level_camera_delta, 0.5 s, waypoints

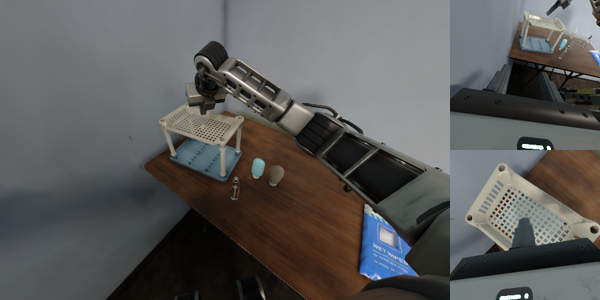R -77 265 480, -23 85 48, 93 4 36, 0. L -492 244 111, 56 38 74, 80 0 -60, 60. Base. Head -11 43. Camera 505, 0 69 73, 100 0 0

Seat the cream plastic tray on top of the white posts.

R492505505502495496501 L500500500 B500500500 E501500
